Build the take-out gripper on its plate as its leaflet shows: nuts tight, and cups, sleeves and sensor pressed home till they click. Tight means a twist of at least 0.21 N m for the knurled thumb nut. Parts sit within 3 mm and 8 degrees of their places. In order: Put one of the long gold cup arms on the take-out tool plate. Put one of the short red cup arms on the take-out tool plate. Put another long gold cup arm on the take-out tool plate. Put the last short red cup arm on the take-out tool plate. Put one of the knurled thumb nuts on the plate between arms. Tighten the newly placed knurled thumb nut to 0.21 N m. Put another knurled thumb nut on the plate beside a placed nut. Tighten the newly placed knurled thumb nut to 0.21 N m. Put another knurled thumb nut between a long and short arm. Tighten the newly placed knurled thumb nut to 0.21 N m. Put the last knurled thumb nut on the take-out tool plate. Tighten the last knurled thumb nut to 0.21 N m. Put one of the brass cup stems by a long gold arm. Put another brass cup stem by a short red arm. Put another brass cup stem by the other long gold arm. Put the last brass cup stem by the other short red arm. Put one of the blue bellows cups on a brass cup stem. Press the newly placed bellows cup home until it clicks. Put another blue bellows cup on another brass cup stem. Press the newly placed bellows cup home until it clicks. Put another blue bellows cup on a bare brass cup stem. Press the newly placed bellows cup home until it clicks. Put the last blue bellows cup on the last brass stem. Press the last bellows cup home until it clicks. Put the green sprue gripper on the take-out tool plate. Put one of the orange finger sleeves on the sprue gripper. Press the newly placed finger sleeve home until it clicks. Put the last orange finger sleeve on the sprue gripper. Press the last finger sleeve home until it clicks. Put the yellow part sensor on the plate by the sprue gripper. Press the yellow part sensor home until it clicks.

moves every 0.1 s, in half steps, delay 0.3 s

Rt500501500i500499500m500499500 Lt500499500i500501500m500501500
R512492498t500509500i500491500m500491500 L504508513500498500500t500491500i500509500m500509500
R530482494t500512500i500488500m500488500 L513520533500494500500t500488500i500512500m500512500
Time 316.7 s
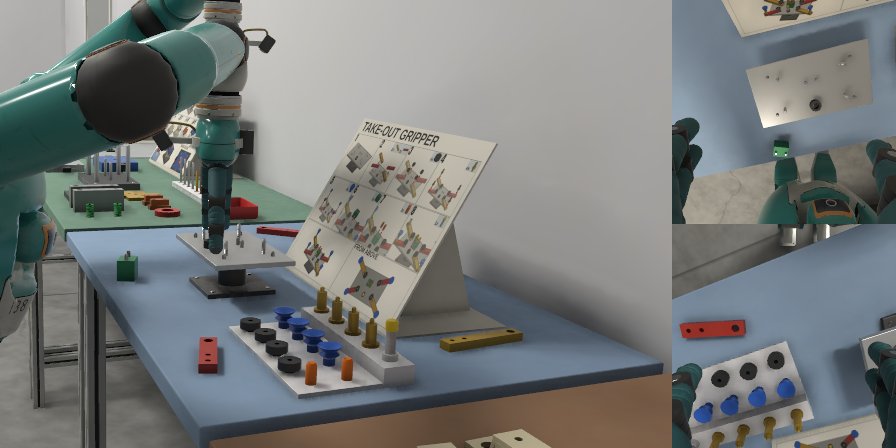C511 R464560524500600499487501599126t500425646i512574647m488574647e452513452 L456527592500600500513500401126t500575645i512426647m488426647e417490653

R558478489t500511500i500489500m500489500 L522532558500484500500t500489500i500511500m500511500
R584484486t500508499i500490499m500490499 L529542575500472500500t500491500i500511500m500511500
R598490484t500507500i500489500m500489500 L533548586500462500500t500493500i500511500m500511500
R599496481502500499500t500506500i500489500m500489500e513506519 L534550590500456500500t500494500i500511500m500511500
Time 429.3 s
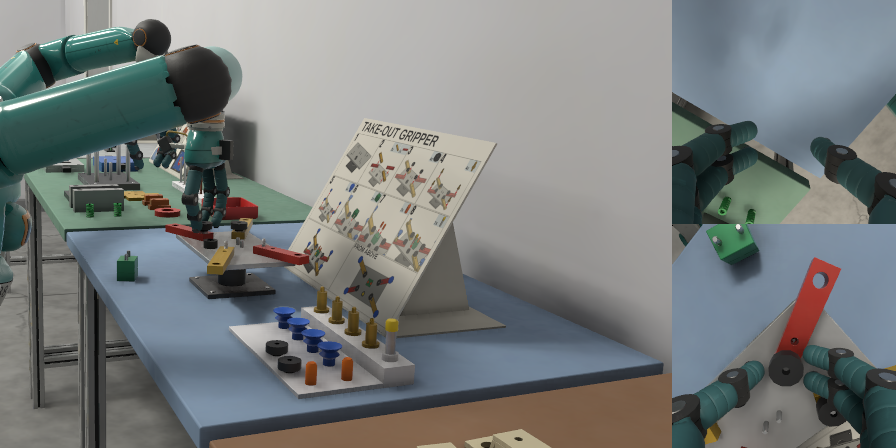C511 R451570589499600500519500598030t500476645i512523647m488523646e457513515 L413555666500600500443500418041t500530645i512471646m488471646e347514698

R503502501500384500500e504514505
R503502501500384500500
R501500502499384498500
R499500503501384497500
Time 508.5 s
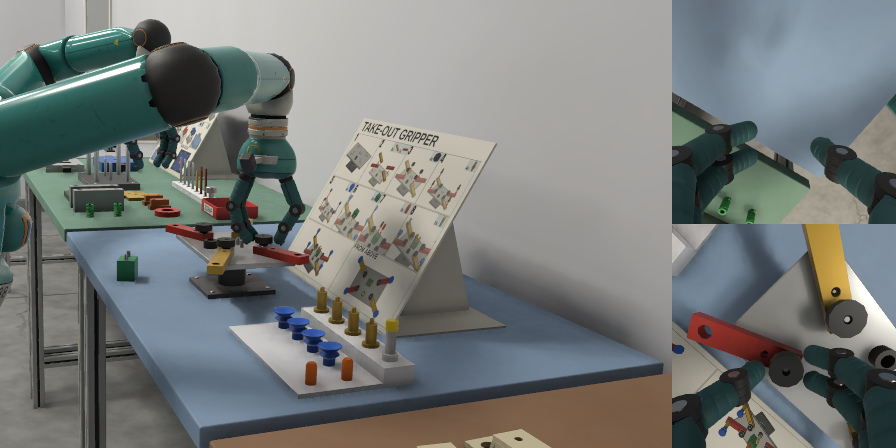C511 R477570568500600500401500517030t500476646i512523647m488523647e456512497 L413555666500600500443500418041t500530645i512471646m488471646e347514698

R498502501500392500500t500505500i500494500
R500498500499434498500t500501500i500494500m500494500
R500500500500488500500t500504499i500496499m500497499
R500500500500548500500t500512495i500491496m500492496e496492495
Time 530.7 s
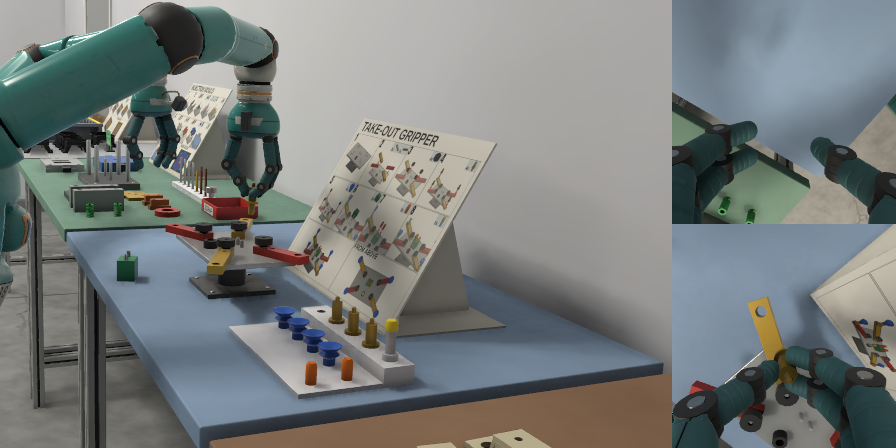C511 R466560615500600499597500475003t500489645i512509647m488507646e443500544 L413555666500600500443500418041t500530645i512471646m488471646e347514698

hold
hold
hold
R502500499501500497500
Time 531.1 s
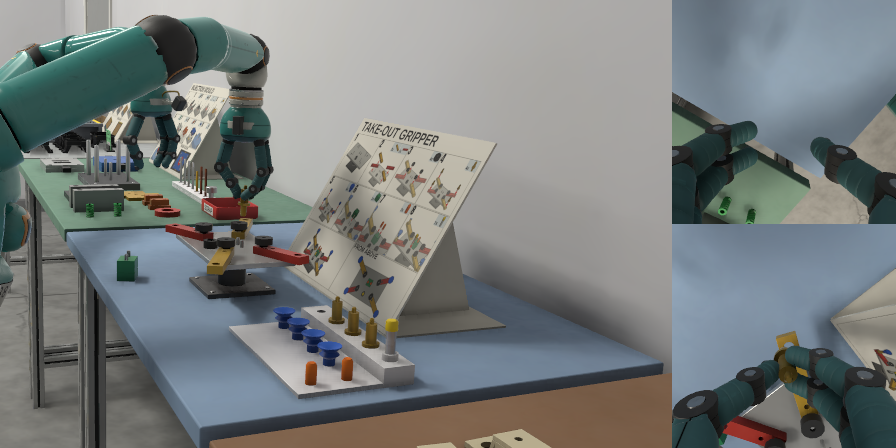C511 R464562621500600500597500475003t500489645i512509647m488507646e441502550 L413555666500600500443500418041t500530645i512471646m488471646e347514698

R502502499503500495500
R504502499502500493500
R504504499500500494500
R502506499501500496500
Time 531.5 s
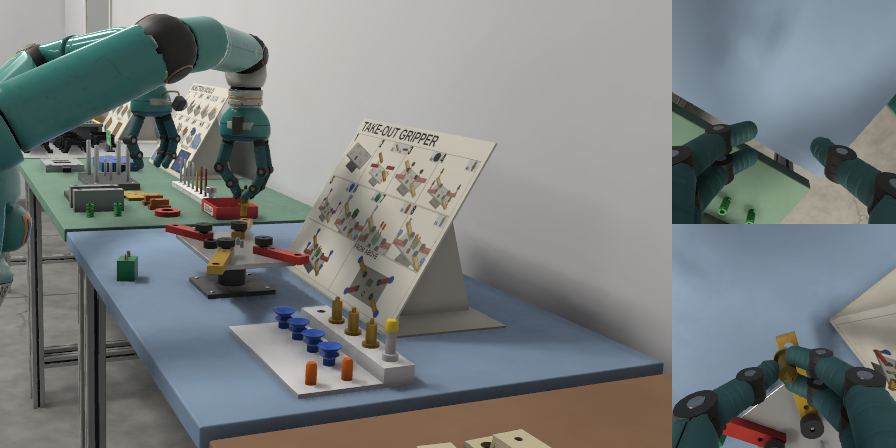C511 R464562621502600501597498475003t500489645i512509647m488507646e441502549 L413555666500600500443500418041t500530645i512471646m488471646e347514698

R500508500
R500508500
R500510500
R500510500
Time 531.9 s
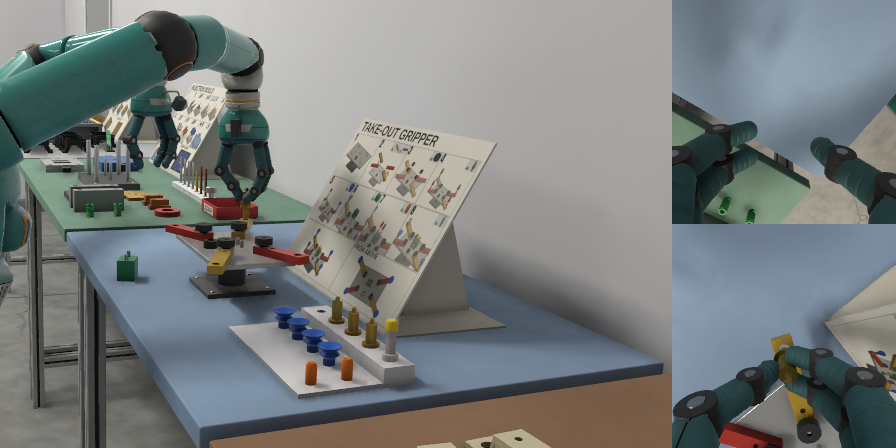C511 R464563621505600501597495475003t500489645i512509647m488507646e441501549 L413555666500600500443500418041t500530645i512471646m488471646e347514698

R500510500
R500510500
R500510500
R500510500
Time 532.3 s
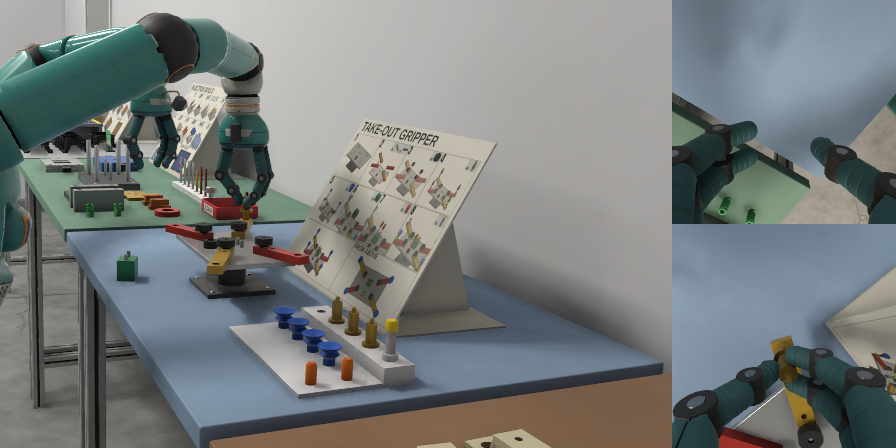C511 R464565621505600501597495475003t500489645i512509647m488507646e442502548 L413555666500600500443500418041t500530645i512471646m488471646e347514698

R500510500
R500510500
R500510500
R500508500
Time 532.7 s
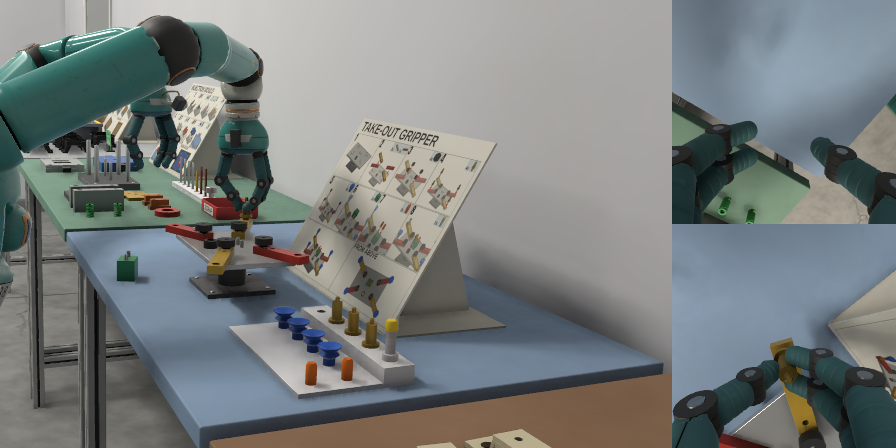C511 R464568621505600501597495475003t500489645i512509647m488507646e442503548 L413555666500600500443500418041t500530645i512471646m488471646e347514698

hold
R500500500
hold
R500500500i500493497m500497499
hold
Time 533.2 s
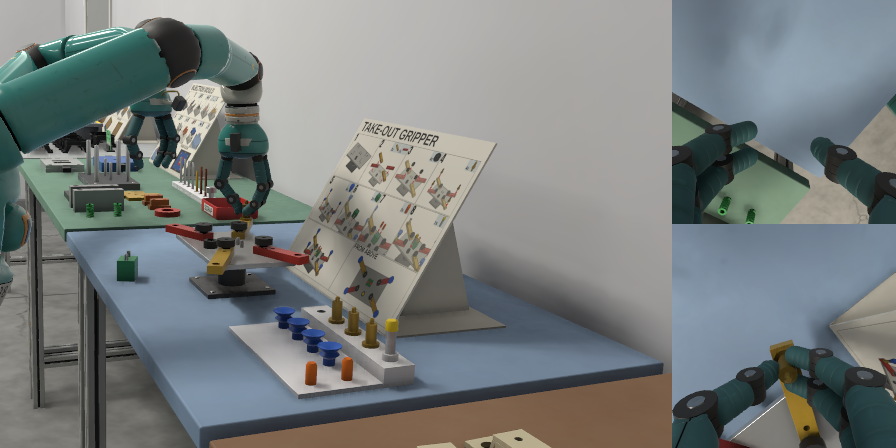C511 R464569621505600501597495475002t500489645i512509647m488507646e443503548 L413555666500600500443500418041t500530645i512471646m488471646e347514698

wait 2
Rt500503499i500496499m500498500
Rt500501500i500499500m500499500
Rt500499500i500501500m500501500
Rt500497500i500503500m500503500
Rt500496500i500504500m500504500
Rt500494500i500507500m500509500
Rt500497500i500507499m500509500
Ri500504499m500506500
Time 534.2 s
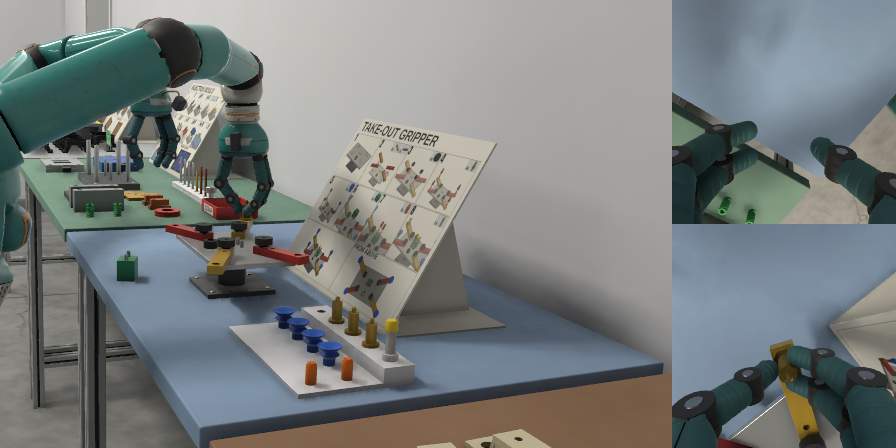C511 R464569621505600501597495475007t500487645i512511647m488509647e443503548 L413555666500600500443500418041t500530645i512471646m488471646e347514698

Ri500501500m500502500
hold
R500492500t500495500i500504500m500504500
R500476500
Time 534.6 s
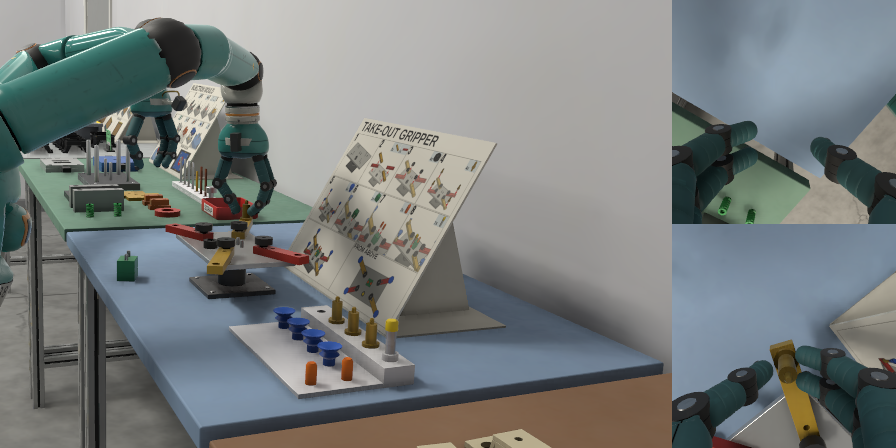C511 R464569621505600501597495475018t500483645i512517647m488517647e443503548 L413555666500600500443500418041t500530645i512471646m488471646e347514698

R503464495
R506466485
R512478466t500499500i500501500m500502500
R521490444t500499500i500501500m500501500
R533496421e524482428
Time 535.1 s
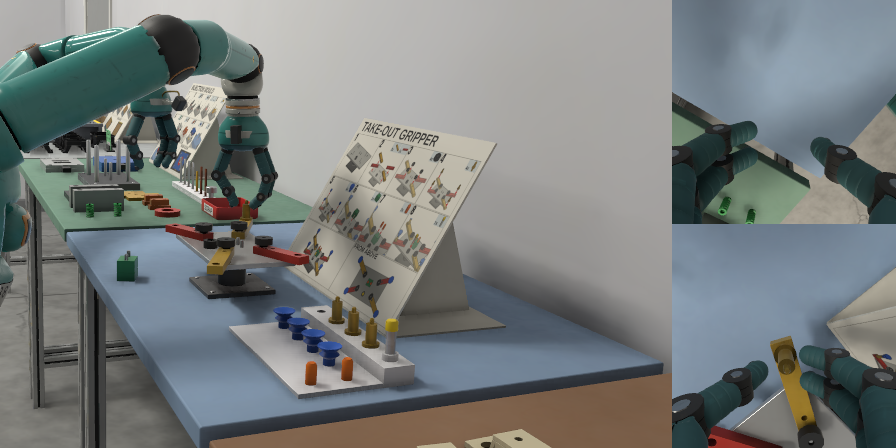C511 R465565620505600501597495475025t500478645i512520647m488520647e442502548 L413555666500600500443500418041t500530645i512471646m488471646e347514698

R538500407e522480416
R540502400499500503500
R540504400
R540508398
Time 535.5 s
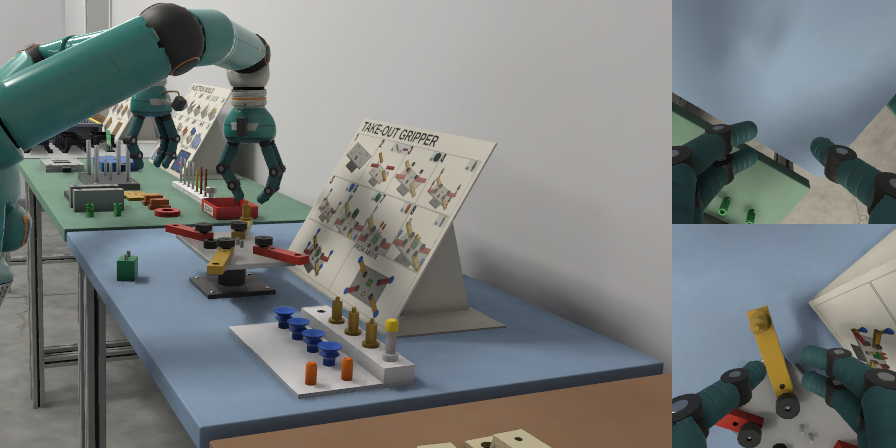C511 R469562609505600501597495475028t500477645i512522647m488522647e446498537 L413555666500600500443500418041t500530645i512471646m488471646e347514698

R540506398e509500415
R540506400499500503500e502500419
R540506400
R540510398
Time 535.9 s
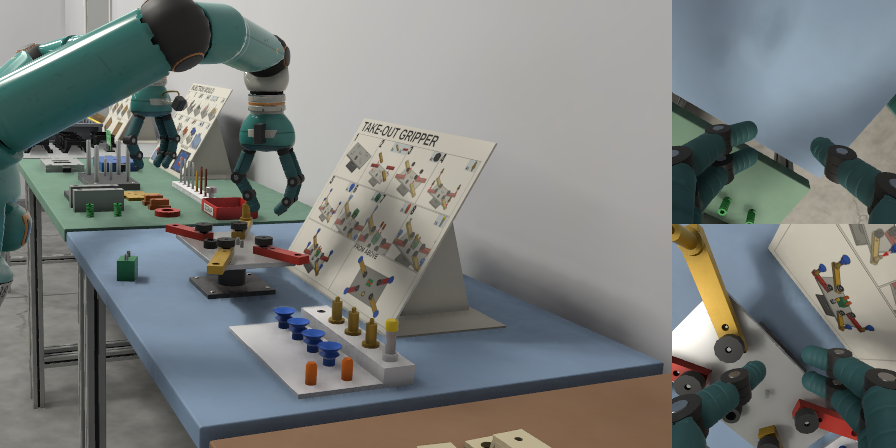C511 R477563588504600501597496475028t500477645i512522647m488522647e450497517 L413555666500600500443500418041t500530645i512471646m488471646e347514698

R540510398499500503500
R540510398e492512433
R540510400e490510438
R538512401498500501500e488514441
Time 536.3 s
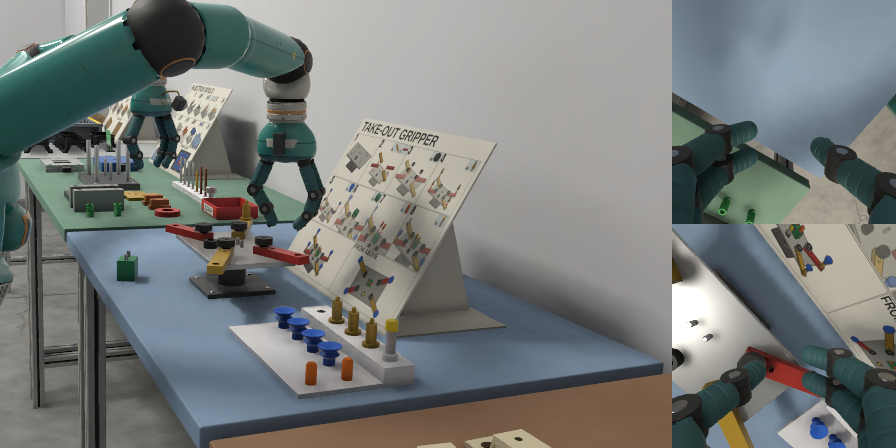C511 R486564566503600501597498475028t500477645i512522647m488522647e451499499 L413555666500600500443500418041t500530645i512471646m488471646e347514698

R540514400e490518444
R539518402499500503500e490520451
R537518409
R529522423
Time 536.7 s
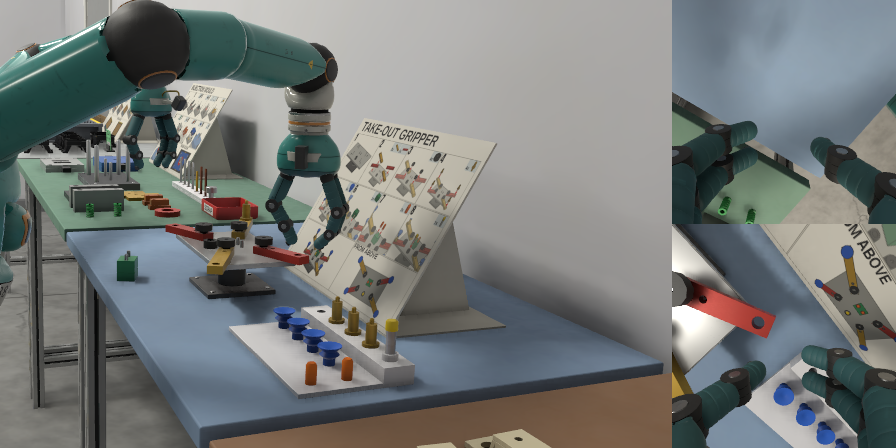C511 R494566544501600501597499475028t500477645i512522647m488522647e449502485 L413555666500600500443500418041t500530645i512471646m488471646e347514698

R521522444
R514518466
R506510485
R501502497
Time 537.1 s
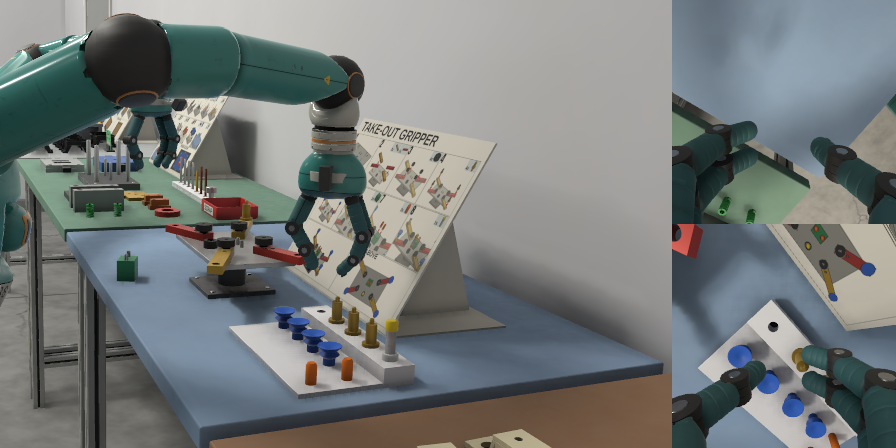C511 R502571525500600501597500475028t500477645i512522647m488522647e447506475 L413555666500600500443500418041t500530645i512471646m488471646e347514698

hold
hold
R501518502t500501500i500499500m500499500
R501534502498500501500t500504499i500497499m500496499
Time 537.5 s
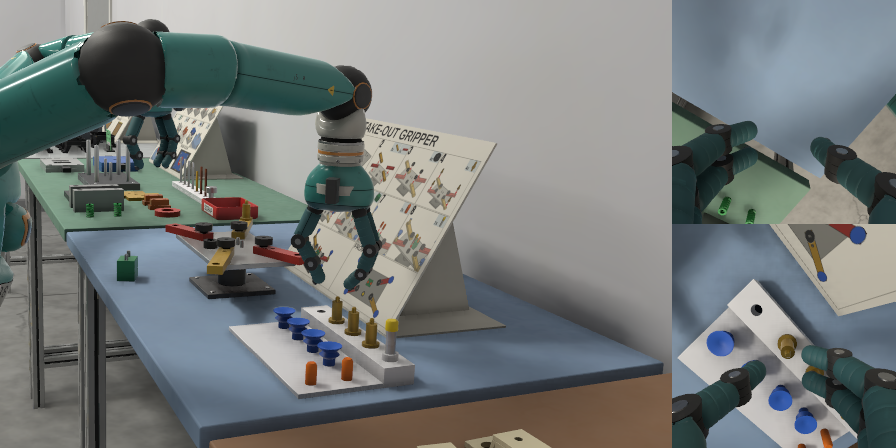C511 R503573521500600500597500475028t500477645i512522647m488522647e446508473 L413555666500600500443500418041t500530645i512471646m488471646e347514698

R500540500t500503500i500497500m500497500
R501534502
R500526500t500504499i500496499m500496499
R500518500t500501500i500499500m500499500e501500502
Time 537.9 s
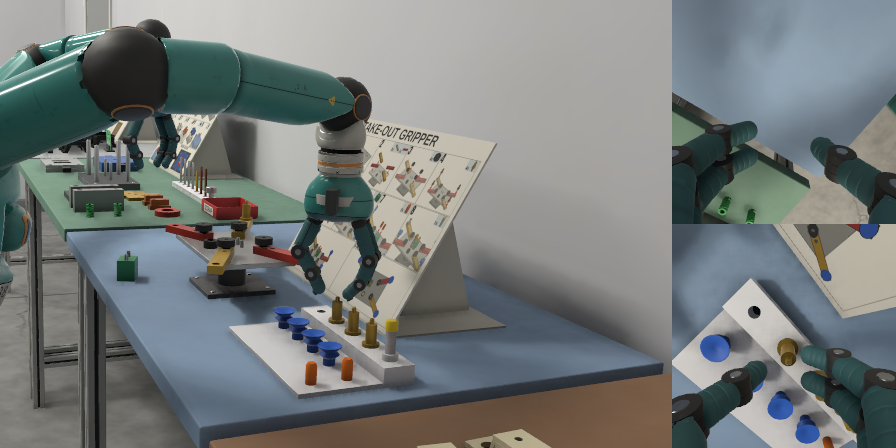C511 R503578521500600499597500475024t500479645i512520646m488520646e447509473 L413555666500600500443500418041t500530645i512471646m488471646e347514698

R500510500
Rt500499501
R500500500m500501500
Rt500504500i500496500m500495500
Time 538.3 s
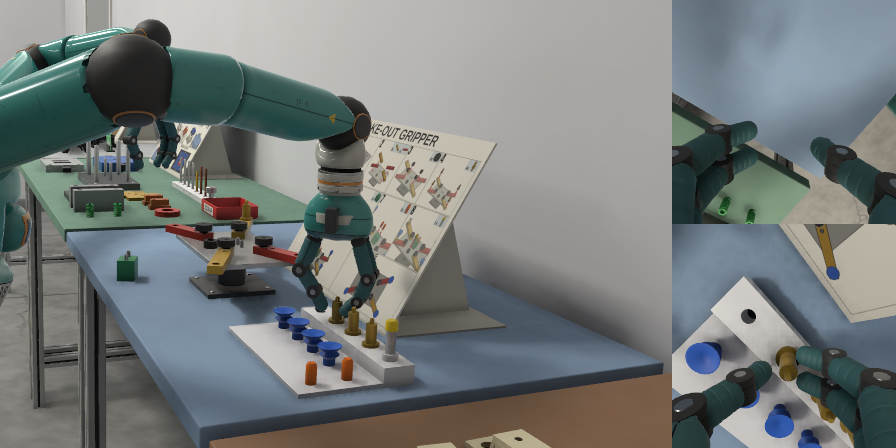C511 R503583521500600499597500475019t500482645i512518646m488517646e448511474 L413555666500600500443500418041t500530645i512471646m488471646e347514698

Rt500505500
Rt500505500i500496500
Rt500505500i500496500m500495500
Rt500505500i500496500m500495500
Rt500505500i500496500m500495500
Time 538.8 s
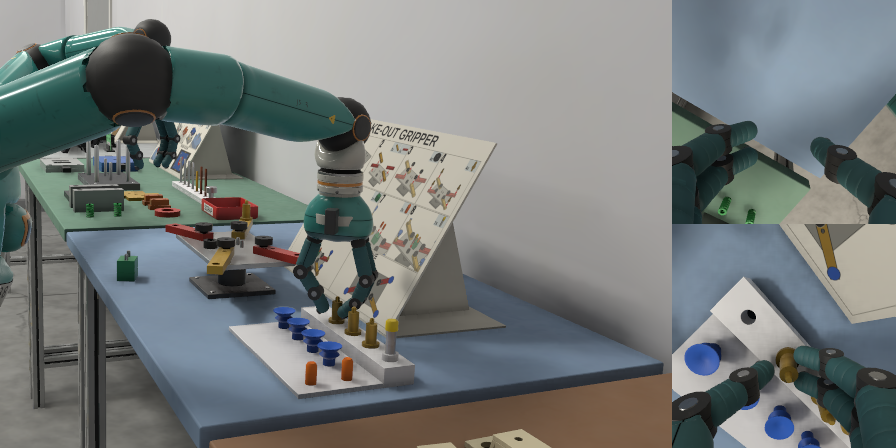C511 R503583521500600500597500475013t500485645i512515646m488514647e448510474 L413555666500600500443500418041t500530645i512471646m488471646e347514698

Rt500505500i500495500m500495500
Rt500499500i500501500m500494500
Rt500502499i500499499m500498499
Rt500506497i500496498m500497498
Rt500508497i500495498
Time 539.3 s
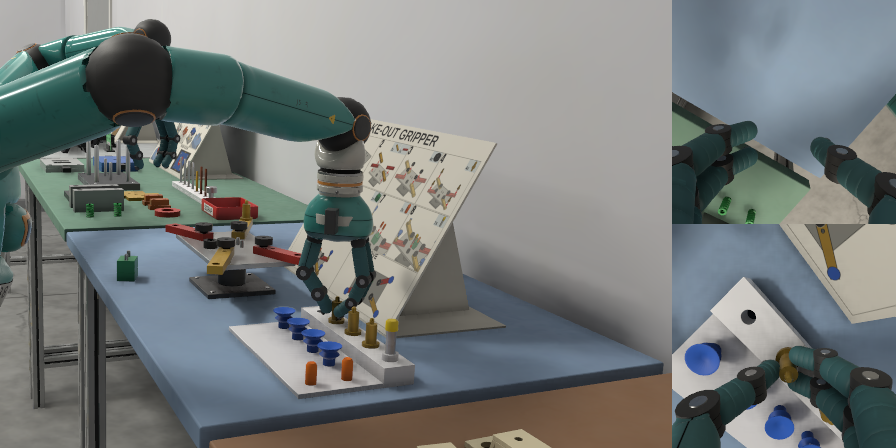C511 R503583521500600500597500475005t500489646i512512647m488509647e448510474 L413555666500600500443500418041t500530645i512471646m488471646e347514698

Rt500506498i500496499
hold
hold
R500488500i500495498m500496498
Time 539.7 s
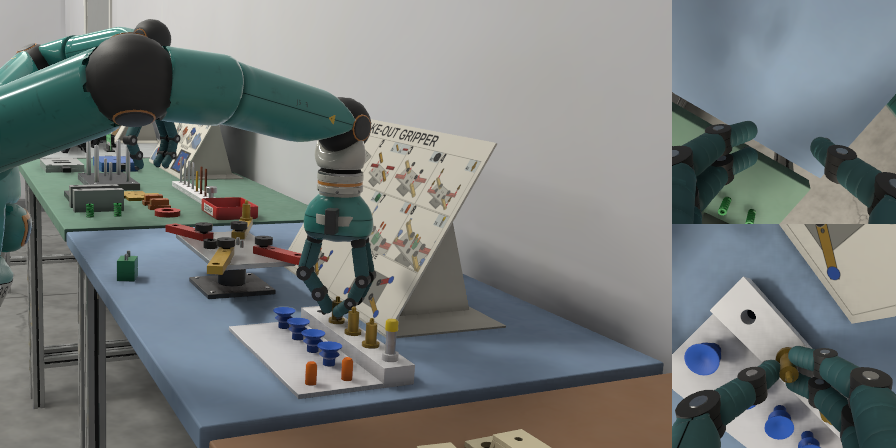C511 R503583521500600500597500475003t500490645i512512646m488508647e448510474 L413555666500600500443500418041t500530645i512471646m488471646e347514698

R500474500
R500468500
R497468503m500497499
R488464515
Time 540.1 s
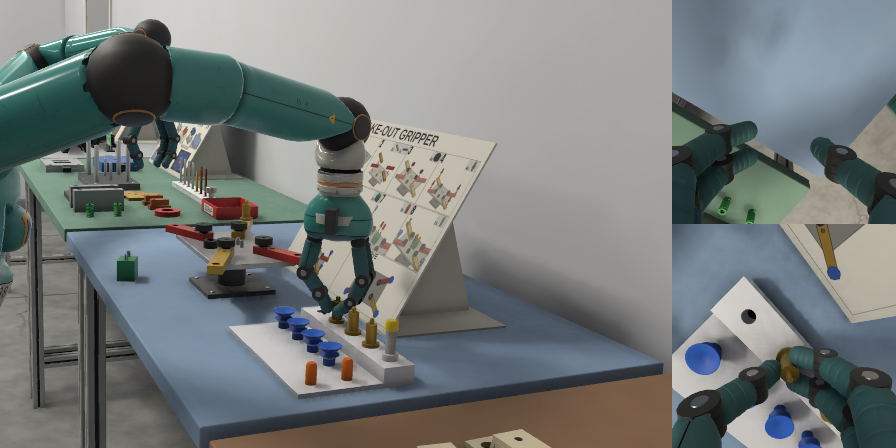C511 R503582521500600499597500475003t500490646i512512647m488509647e448510474 L413555666500600500443500418041t500530645i512471646m488471646e347514698

R476458529
R460458549t500506498
R446460565e492470515
R438464574i500495498m500496498e496468525
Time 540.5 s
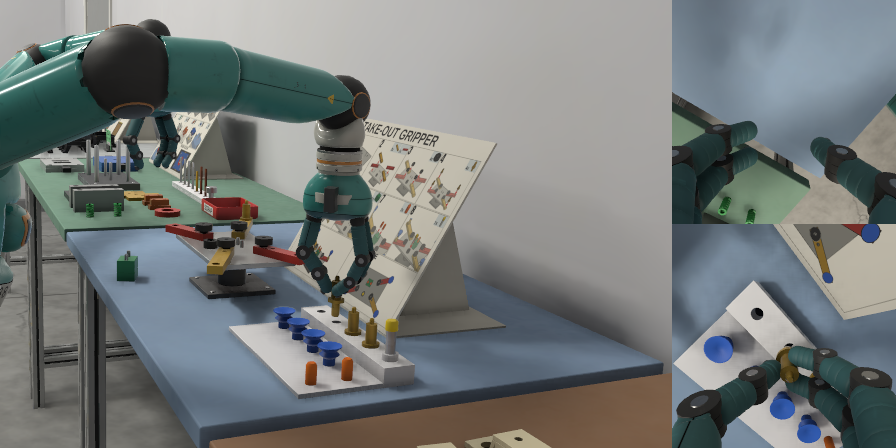C511 R502574523500600500597500475003t500490646i512512646m488508646e447507474 L413555666500600500443500418041t500530645i512471646m488471646e347514698

R436466579e499470530
R434470579e501474534
R433474582t500506497e501472540
R432478580i500494498m500496499e502474544
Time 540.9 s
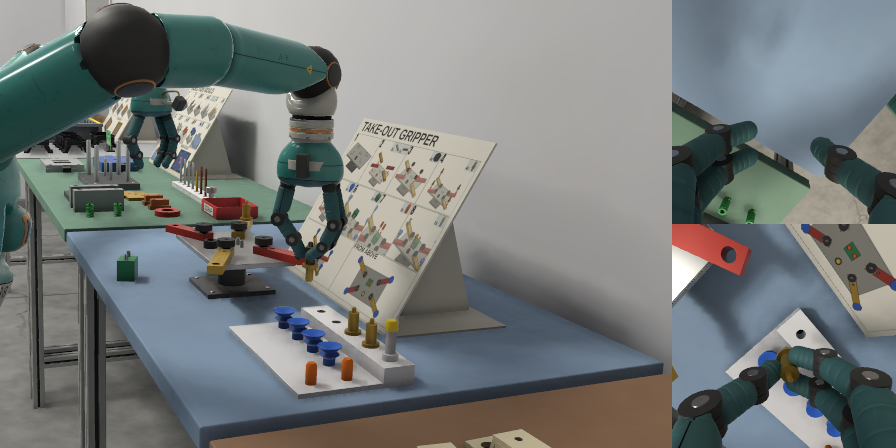C511 R490566537500600499597500475003t500490646i512512646m488508646e446501479 L413555666500600500443500418041t500530645i512471646m488471646e347514698

R433476582e501472548
R434480581e501474554
R433482582e499476559
R433484582
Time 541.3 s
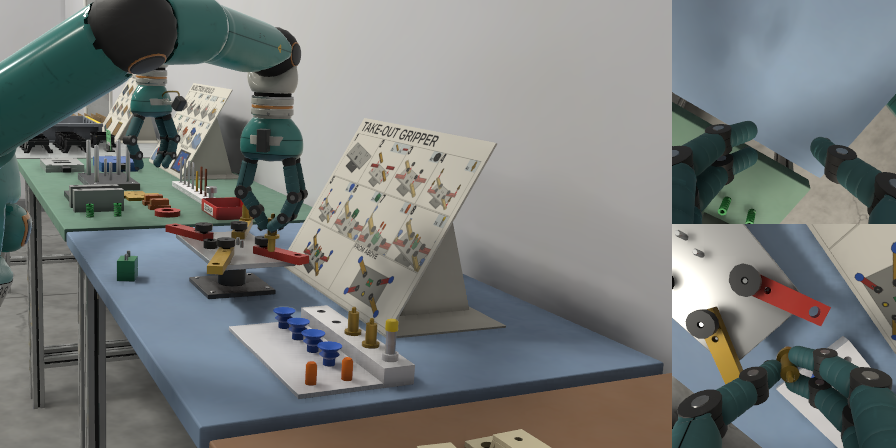C511 R478561552500600499597500475003t500491645i512512646m488508646e446496485 L413555666500600500443500418041t500530645i512471646m488471646e347514698

R433486582501500502500e507494563
R433488582e506496568
R432494580
R431498582
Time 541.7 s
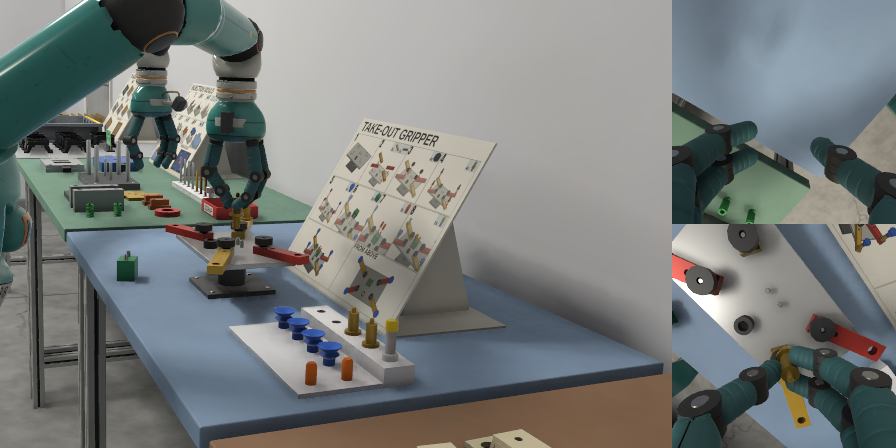C511 R463557569500600499597499475003t500491645i512512647m488508647e446491498 L413556666500600500443500418041t500530645i512471646m488471646e347514698

R433502582
R437512576e500512574
R446522565
R462532544
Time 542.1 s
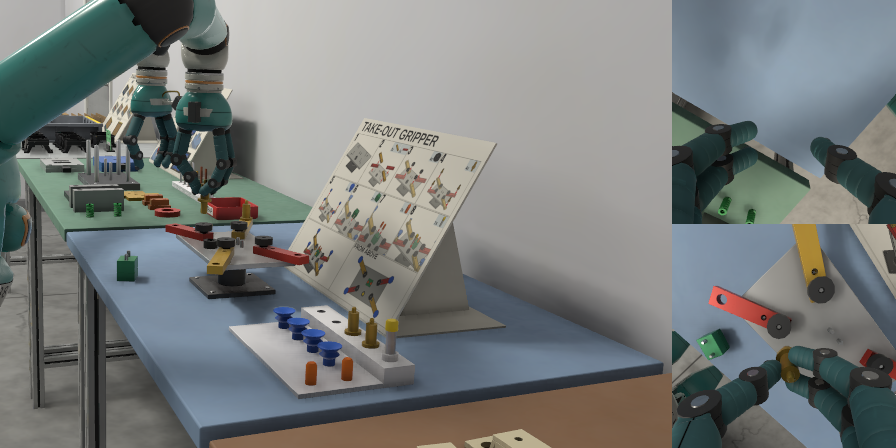C511 R449555587500600499597500475003t500491645i512512647m488508647e445489513 L413555666500600500443500418041t500530645i512471646m488471646e347514698

R479532526
R492522509
R499508503
hold
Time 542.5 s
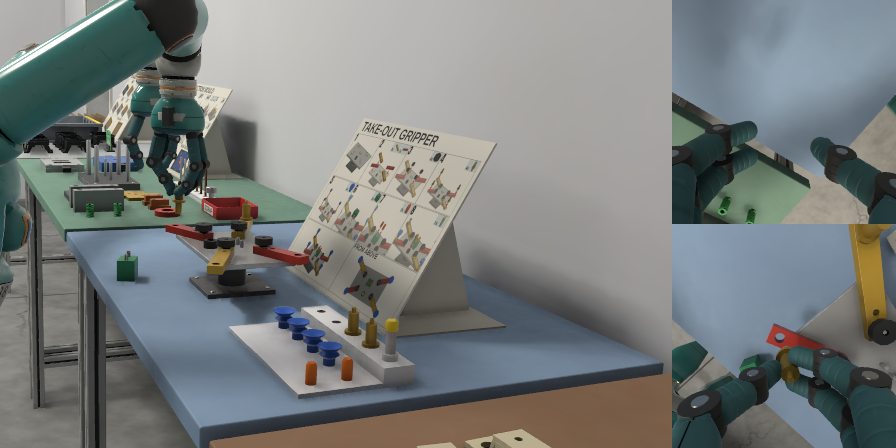C511 R437559600500600499597500475003t500491645i512512647m488508647e445492528 L413555666500600500443500418041t500530645i512471646m488471646e347514698

hold
R500500500
R499502498499500496500
R499506498498500494500
R497508499498500494500
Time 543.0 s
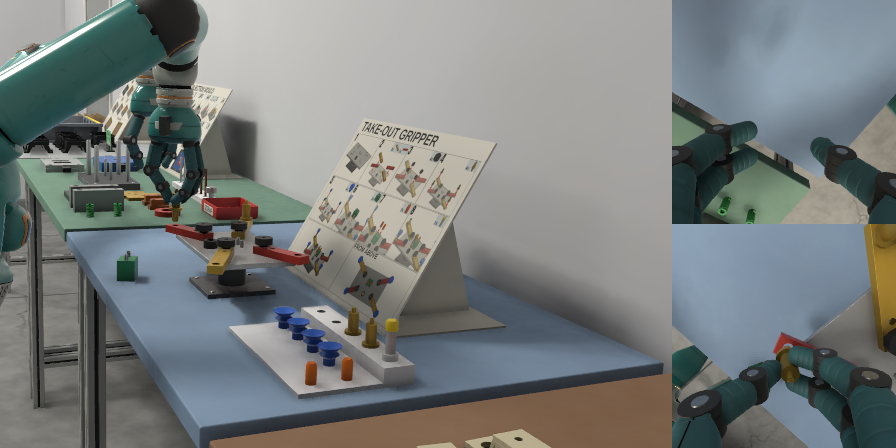C511 R436562602500600500597500475003t500491645i512512647m488508647e445493529 L413555666500600500443500418041t500530645i512471646m488471646e347514698

R499510498
R500510500
R502510499
R500510500
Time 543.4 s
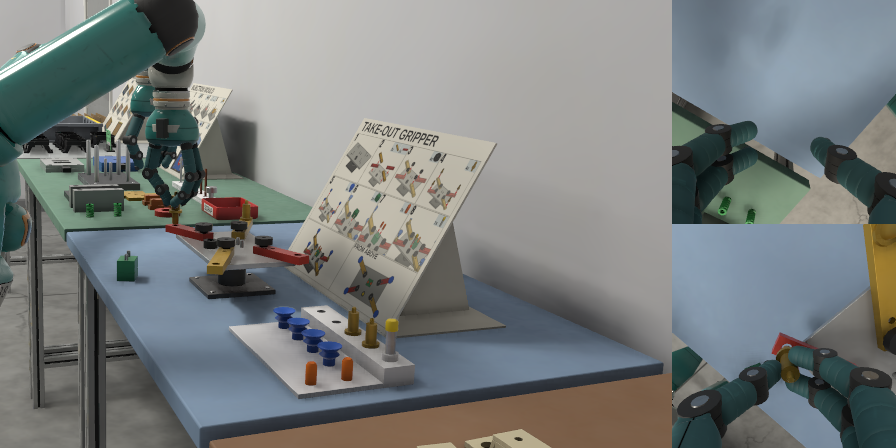C511 R436563602503600499597496475003t500491645i512512647m488508647e444492530 L413555666500600500443500418041t500530645i512471646m488471646e347514698

R500510500
R500510500
R500510500
R500512500
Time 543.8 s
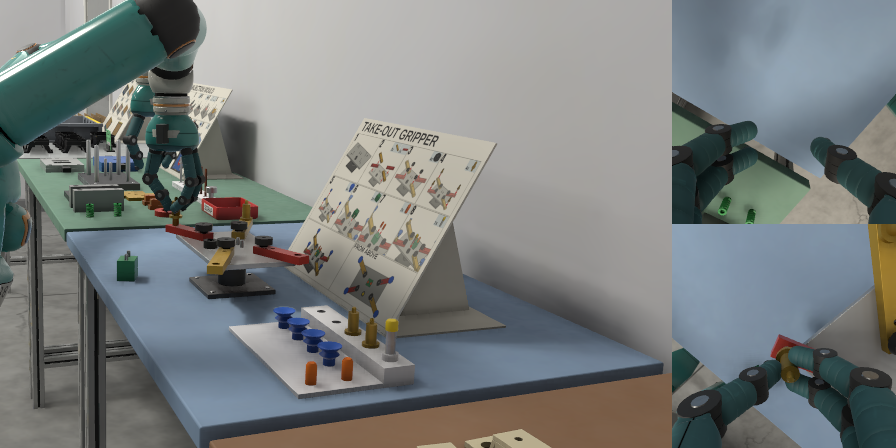C511 R436566601503600498597496475003t500491645i512512647m488508647e445493530 L413555666500600500443500418041t500530645i512471646m488471646e347514698

R500512500
R500510500
R500508500
R500506500
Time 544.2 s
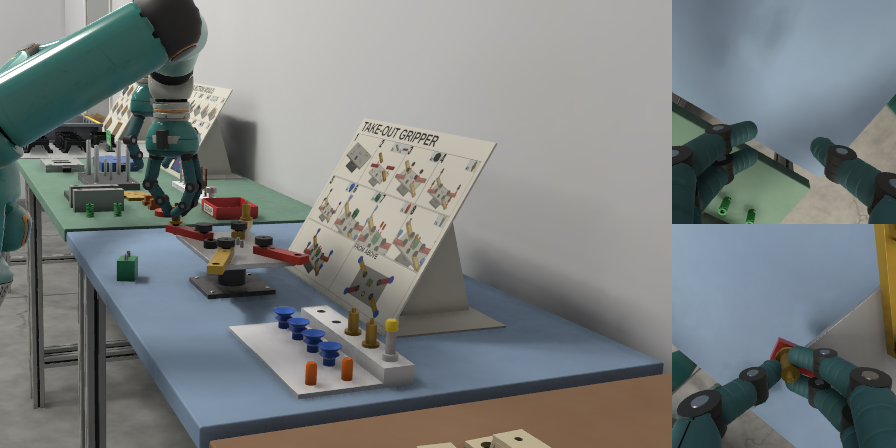C511 R436568601503600499597496475003t500491645i512512647m488508647e445494530 L413555666500600500443500418041t500530645i512471646m488471646e347514698

R500500500
hold
hold
hold
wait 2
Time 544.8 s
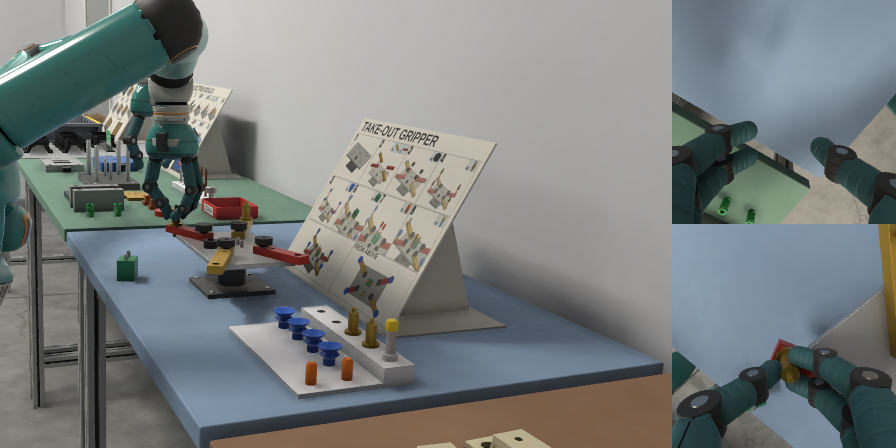C511 R436569601503600499597496475003t500490646i512512647m488508647e446495531 L413555666500600500443500418041t500530645i512471646m488471646e347514698

Rt500503499i500496499m500497499
Rt500501500i500499500m500499500
Rt500499500i500501500m500501500
Rt500497500i500503500m500503500
Rt500496500i500504500m500504500
Rt500494500i500506500m500508500
Rt500495500i500506500m500508500
Ri500502500m500505500
Rt500498500i500499500m500502500
hold
R500492500t500495500i500503500m500504500
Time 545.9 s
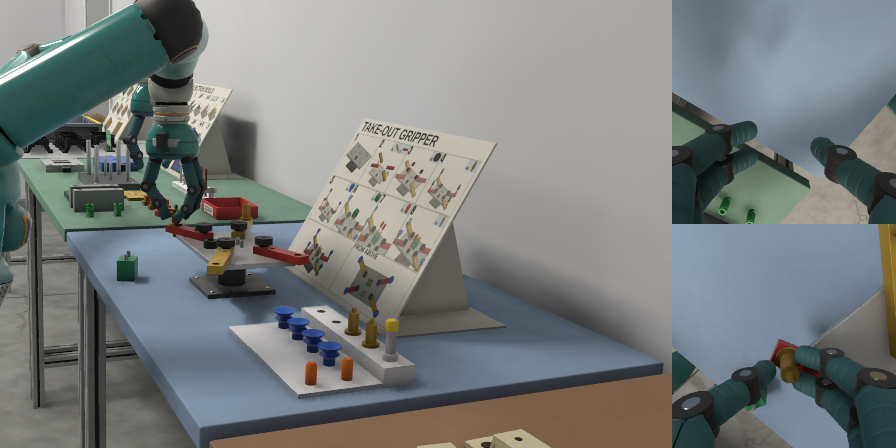C511 R436569601503600498597496475015t500484646i512518647m488515647e446495531 L413555666500600500443500418041t500530645i512471646m488471646e347514698

R500476500
R501464497
R505464490
R518470477t500498500i500502500m500502500
R535482459i500501500
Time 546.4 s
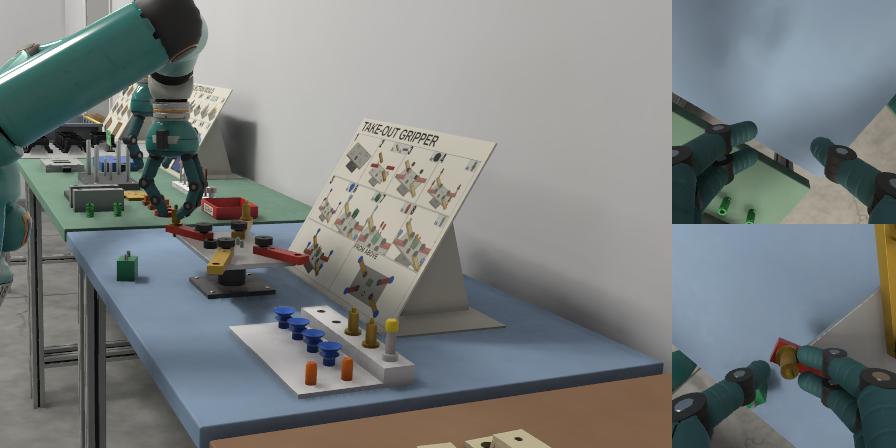C511 R436566601503600499597496475024t500479646i512520647m488520647e445493530 L413555666500600500443500418041t500530645i512471646m488471646e347514698

R547494440t500499500m500501500
R559502425e516506421
R566506419e512508416
R567508416501500502500e509514415
